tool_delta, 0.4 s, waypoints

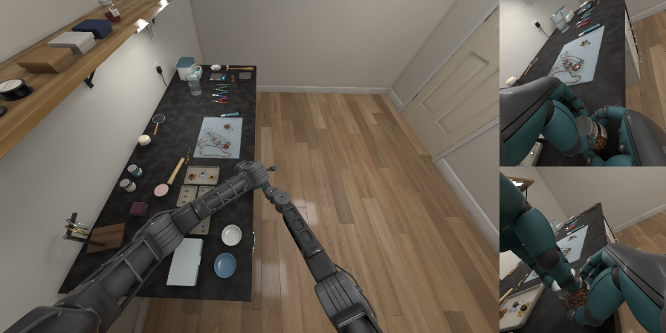R -16 744 406, -88 42 20, 22 -1 98, 41, tips 16 14 125, 24 70 125, 5 70 125, -10 43 56. L -18 705 406, -1 100 1, 52 1 -85, 32, tips 15 -23 124, 21 -69 125, 4 -71 125, -12 -64 122. Base. Head 13 57. Camera 771, 0 84 55, 100 0 0

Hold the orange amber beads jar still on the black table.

R499499501500500500485t503543486i497478493m500479492r500500500 L499503503500500576485t502465487i499521494m501516494r500500500 B500500500
